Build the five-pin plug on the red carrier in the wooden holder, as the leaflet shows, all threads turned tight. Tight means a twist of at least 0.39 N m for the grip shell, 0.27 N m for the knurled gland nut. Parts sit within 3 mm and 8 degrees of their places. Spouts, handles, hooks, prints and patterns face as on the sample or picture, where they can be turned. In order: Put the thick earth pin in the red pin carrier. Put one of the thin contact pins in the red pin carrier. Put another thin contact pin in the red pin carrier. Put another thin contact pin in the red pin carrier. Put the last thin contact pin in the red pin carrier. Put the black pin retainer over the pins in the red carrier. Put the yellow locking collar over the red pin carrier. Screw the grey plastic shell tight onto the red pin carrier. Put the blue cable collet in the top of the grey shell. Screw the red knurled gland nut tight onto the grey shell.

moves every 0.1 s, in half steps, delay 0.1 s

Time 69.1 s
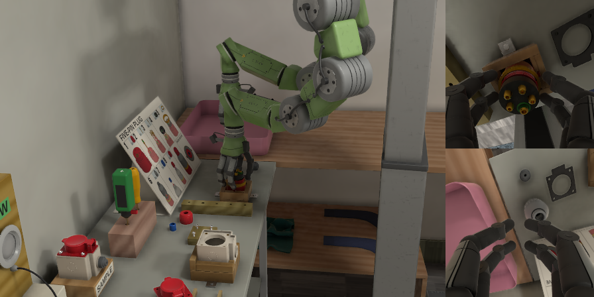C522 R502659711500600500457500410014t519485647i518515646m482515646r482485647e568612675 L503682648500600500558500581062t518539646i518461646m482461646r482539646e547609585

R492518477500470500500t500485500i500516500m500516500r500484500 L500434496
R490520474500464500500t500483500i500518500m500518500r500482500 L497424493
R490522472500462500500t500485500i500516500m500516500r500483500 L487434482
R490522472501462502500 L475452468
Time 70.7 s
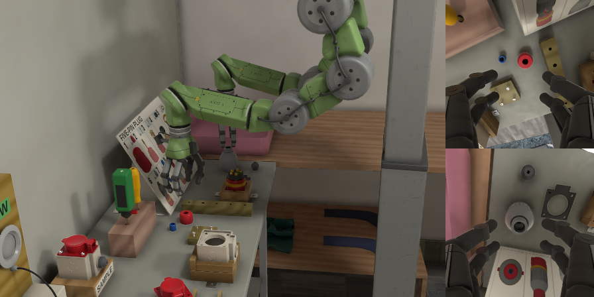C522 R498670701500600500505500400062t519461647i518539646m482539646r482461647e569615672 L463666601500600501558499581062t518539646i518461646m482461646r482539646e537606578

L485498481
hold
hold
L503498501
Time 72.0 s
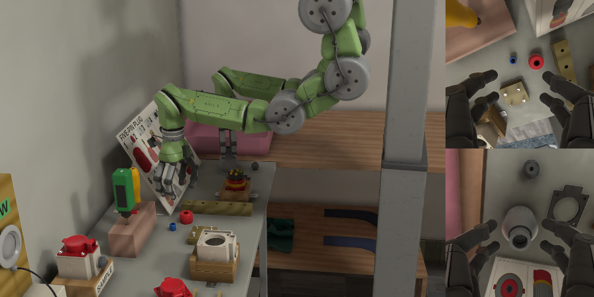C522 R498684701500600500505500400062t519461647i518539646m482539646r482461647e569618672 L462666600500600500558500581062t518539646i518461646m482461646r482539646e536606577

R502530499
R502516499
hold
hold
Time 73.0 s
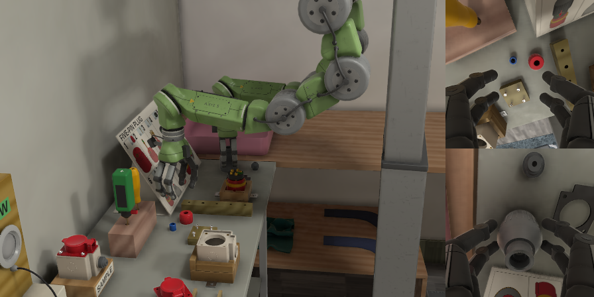C522 R498689701500600500505500400052t519466647i518535646m482535646r482465647e569619672 L462666600500600500558500581062t518539646i518461646m482461646r482539646e536606577

Rt500517496i500475494m500475494r500525494
Rt500530489i500459483m500459483r500540483
Rt500538484i500451475m500451475r500549474
R501484497500498500500t499536484
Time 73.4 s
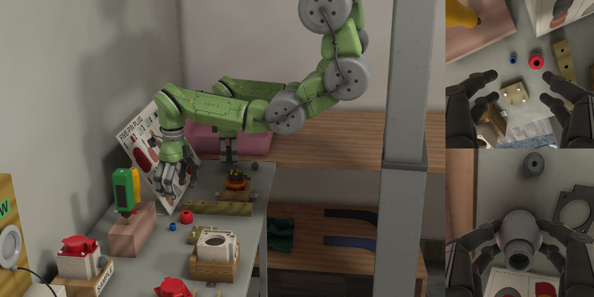C522 R498689701500600500505500400043t519470646i518529646m482529646r482470646e570619672 L462666600500600500558500581062t518539646i518461646m482461646r482539646e536606577

R503460497t499534485i500453476m500454476r500547476
R502442486500490500500t499532486i500454477m500455478r500545478
R504436465500478500500t499531487i500455478m500456479r500544479
R507442442500462500500
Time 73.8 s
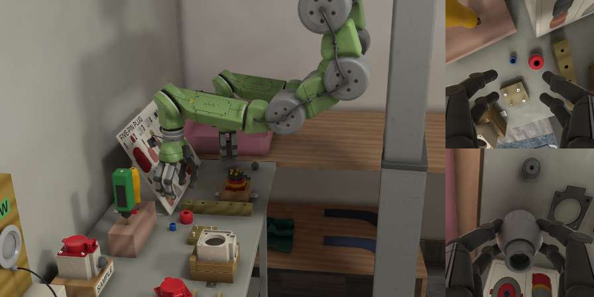C522 R498680699500600500511500401042t520471646i518530646m482529646r482471646e571618671 L462666600500600500558500581062t518539646i518461646m482461646r482539646e536606577

R510452419499448498500i500456479m500457479r500543479
R510460406499440498500
R511462401497436499500r500543480
R511460401497434499500
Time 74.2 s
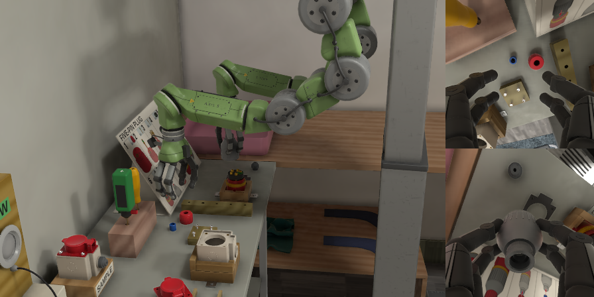C522 R500669679500600500553500415042t520471646i518530646m482529646r482471646e576615667 L462666599500600500558500581062t518539646i518461646m482461646r482539646e536606577

R511460401500434500500
R511460401500434500500
R510462406497436499500
R510474419497446499500
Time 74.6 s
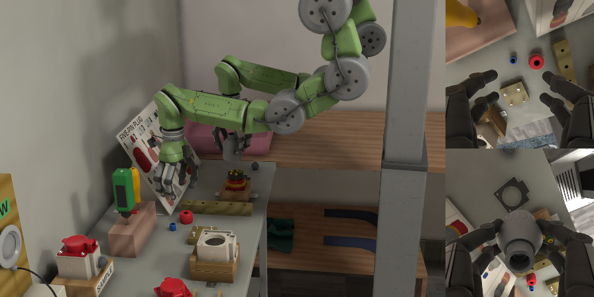C522 R502661661500600501583501445042t520471646i518530646m482529646r482471646e578612665 L462666599500600500558500581062t518539646i518461646m482461646r482539646e536606577

R507494438497458499500
R505516458497472499500
R503534477498486501500
R502532490500494500500
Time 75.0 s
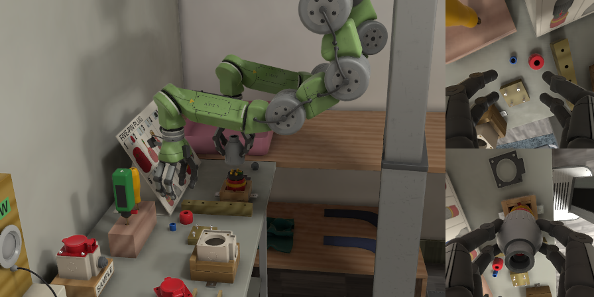C522 R503662649500600500595500470042t520471646i518530646m482529646r482471646e577613664 L462666599500600500558500581062t518539646i518461646m482461646r482539646e536606577

R504516498
hold
hold
hold
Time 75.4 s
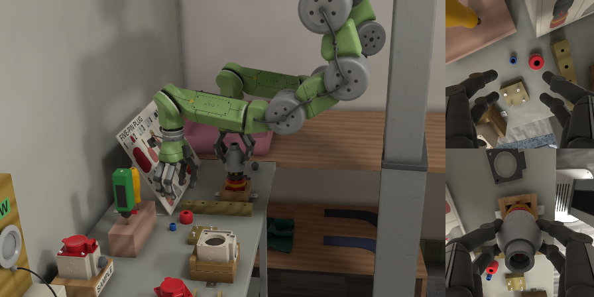C522 R503665648500600500596500471042t520471646i518530646m482529646r482471646e578613664 L462666599500600500558500581062t518539646i518461646m482461646r482539646e536606577

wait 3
R503500501
Rt498530488i501456479m501457480r501542480
Ri501456479m501457480r501542480
Ri501456479m501457480r501542480
Ri501456479m501457479r501543480
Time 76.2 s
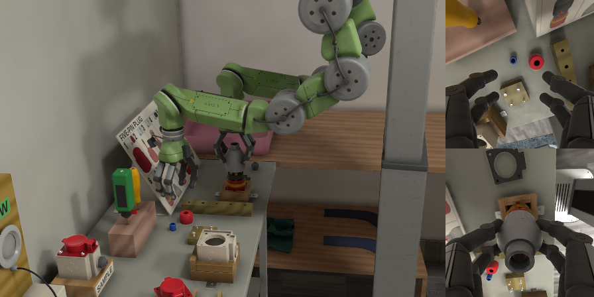C522 R503665648500600500596500471043t519471646i518530646m482529646r482471646e578613664 L462666599500600500558500581062t518539646i518461646m482461646r482539646e536606577

R502502499i501456479m501456479r501543480
R502508499t499531487i501456478m501456478r501543479
R502510499i501456478m501456478r501543479
R503508501i501456478m501456478r501543479
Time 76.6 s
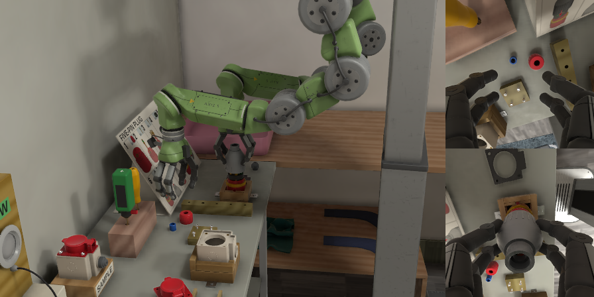C522 R503667648500600500596500471043t519471646i518530646m482529646r482471646e578614664 L462666599500600500558500581062t518539646i518461646m482461646r482539646e536606577

R503508501i501456478m501456478r501543479
R502510499i501455478m501456478r501543479
R502510499i501455478m501456478r501543479
R503510501i501455478m501456478r501543479
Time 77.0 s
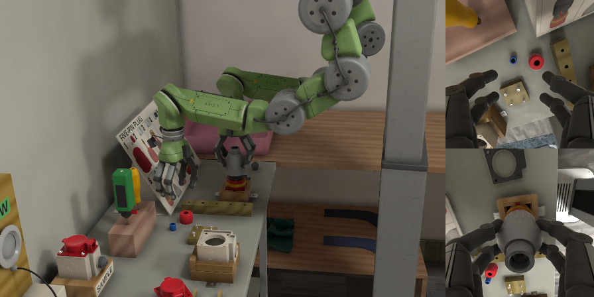C522 R503669648500600500596500471043t519471646i518530646m482529646r482471646e578615664 L462666599500600500558500581062t518539646i518461646m482461646r482539646e536606577

R503510501i501456478m501456478r501543479
R502510499i501456478m501456478r501543479
R502508499i501456478m501456478r501543479
R503508501i501455478m501456478r502543479
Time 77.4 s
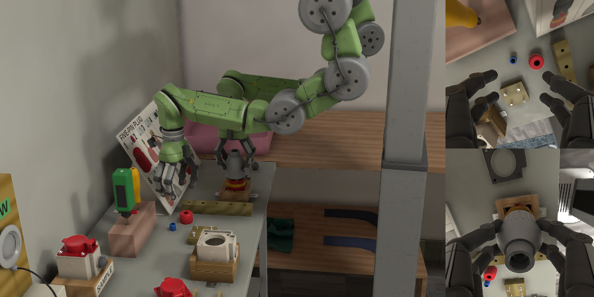C522 R503672648500600500596500471043t519471646i518530646m482529646r482471646e578615664 L462666599500600500558500581062t518539646i518461646m482461646r482539646e536606577

R503510501i502455478m502456478r502543479
R502510499i502455478m502456478r502543479
R500508500i502456478m502456478r502543479e500494500
R502508499i502456478m502456478r502543479
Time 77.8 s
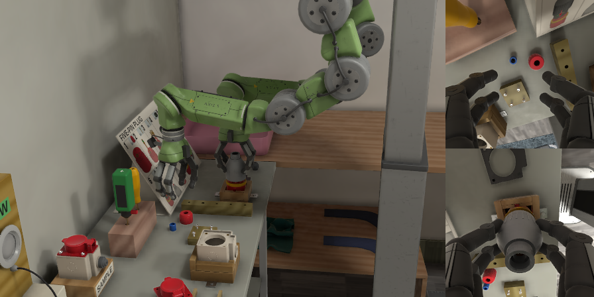C522 R503674648501600500596500471042t519471646i518529646m482529646r482471646e578615664 L462666599500600500558500581062t518539646i518461646m482461646r482539646e536606577

R503506501i502456479m502456479r502543480
R502498499i502456479m502456479r502543480
R503498501i502456479m502456479r502543480
Ri502456479m502456479r502543480
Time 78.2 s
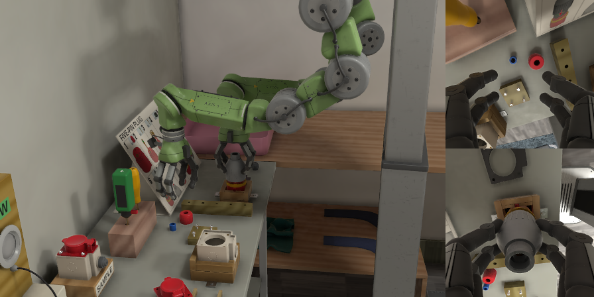C522 R503674648501600500596500471042t519471646i518529646m482529646r482471646e578615664 L462666599500600500558500581062t518539646i518461646m482461646r482539646e536606577

Ri502456479m502456479r502543480
Ri502456479m502456479r502543480
R502500499i502456479m502456479r502543480
Ri502456479m502456479r502543480
R503500501498532501500i502456479m502456479r502543480
R503500501498576501500i502456479m502457479r502543480
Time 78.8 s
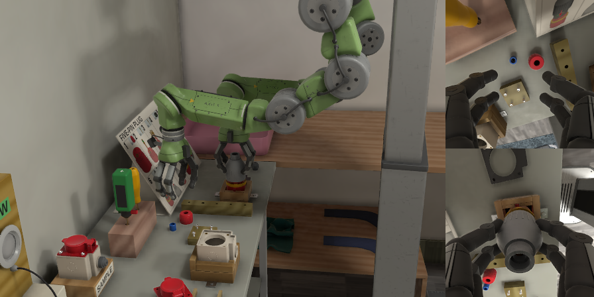C522 R503674648500600500595500469042t519471646i518529645m482529646r482471646e579615664 L462666599500600500558500581062t518539646i518461646m482461646r482539646e536605577

R502500499501602502500i502456479m502457479r502543480
R502500499502608499500i502456479m502456479r502543480
R503500501500610500500i502456479m502456479r502543480
R503500501500610500500i502456479m502456479r502543480
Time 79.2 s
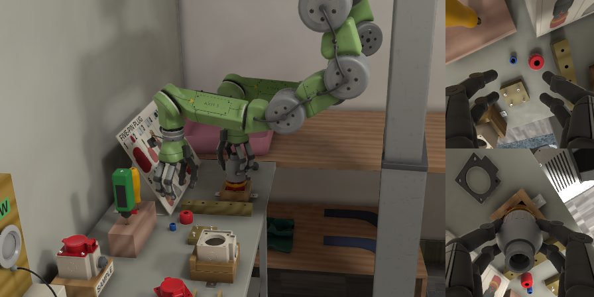C522 R503674648500600500549500413042t519471646i518529645m482529646r482471646e578617664 L462666599500600500558500581062t518539646i518461646m482461646r482539646e536605577

R502500499501610502500t498530488i502456479m502456479r502543480
R502500499501610502500i502456479m502457479r502543480
R503500501500610500500i502456479m502457479r502543480
R503500501500610500500i502456479m502456479r502543480
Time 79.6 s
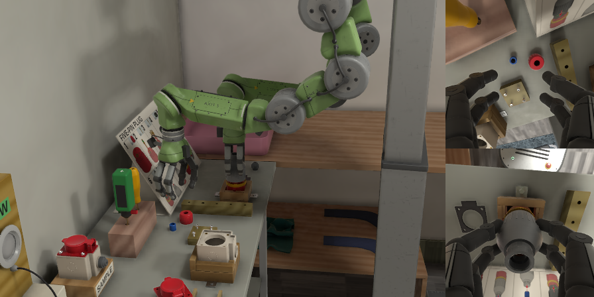C522 R503674648500600500470500404042t519471646i518529645m482529646r482471646e578619664 L462666599500600500558500581062t518539646i518461646m482461646r482539646e536605577

R502500499500610500500i502456479m502456479r502543480
R502500499500610500500i502456479m502456479r502543480
R503500501502610499500i502456479m502456479r502543480
R503500501502608499500i502456478m502456478r502543479
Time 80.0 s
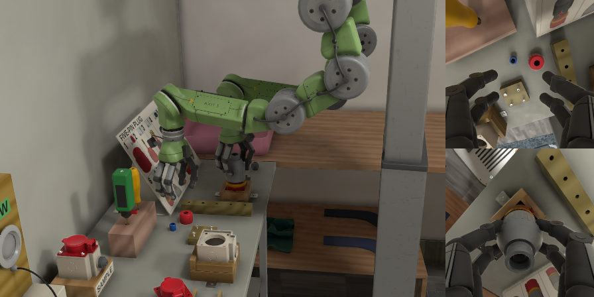C522 R503674648501600500406501465042t519471646i518529645m482529646r482471646e578621664 L462666599500600500558500581062t518539646i518461646m482461646r482539646e536605577

R502500499501608502500i502456479m502456479r502543480
R502500499501608502500i502456479m502456479r502543480
R502500499500578500500i502456478m502456478r502543479
R503500501500534500500i502456478m502456478r502543479
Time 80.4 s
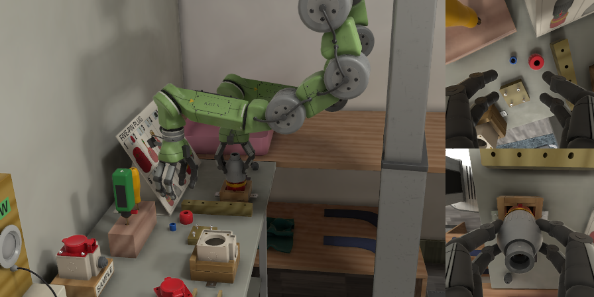C522 R503674648500600500407500536042t519471646i518529645m482529646r482471646e578622664 L462666599500600500558500581062t518539646i518461646m482461646r482539646e536605577

R503500501500508500500i502456478m502456478r502543479
Ri502456478m502456478r502543479
Rt499528489i502459481m502459481r502540482
Rt499513497i501480495m501480495r501519495
R502500499502498499500t500499500i500500501m500500501r500500501
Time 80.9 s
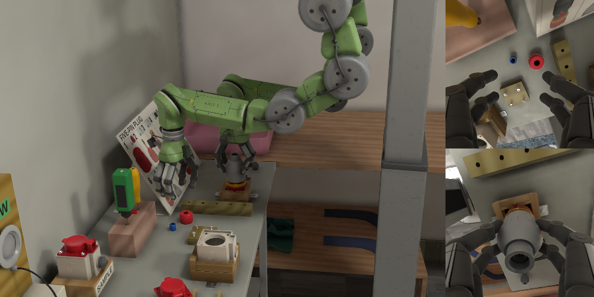C522 R503674648500600500408500539043t519470646i518530646m482529646r482470646e578622664 L462666599500600500558500581062t518539646i518461646m482461646r482539646e536605577

Rt500499500i500501500m500501500r500499500
R502500499500496500500t500499500i500501500m500501500r500499500
R502502499499492498500t500499500i500501500m500501500r500499500
R503500501500488500500t500497500i500503500m500503500r500497500
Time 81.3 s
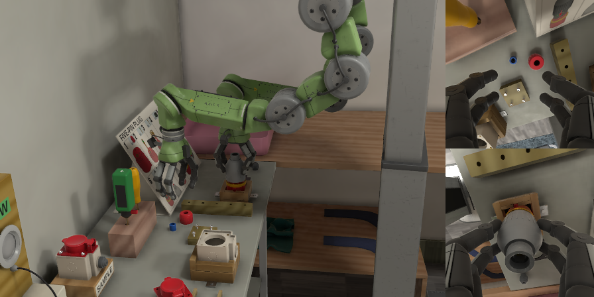C522 R503674648501600500406501535048t519468646i518532646m482532646r482468646e577622664 L462666599500600500558500581062t518539646i518461646m482461646r482539646e536605577

R503500501500460500500t499492500i500508500m500508500r500492500
R502500499500422500500t499491500i500509500m500509500r500491500
R502498499500398500500t499494500i500506500m500506500r500495500
R503498501500394500500t500499500i500502500m500502500
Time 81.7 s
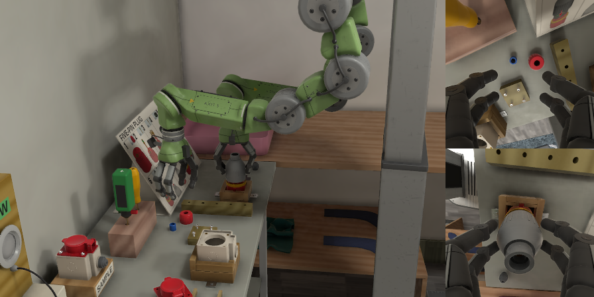C522 R503674648501600501401501487064t518460646i518540646m482540646r482460646e578621664 L462666599500600500558500581062t518539646i518461646m482461646r482539646e536605577

R500498500500392500500
R502500499499392498500
R502500499499392498500
R503498501500394500500
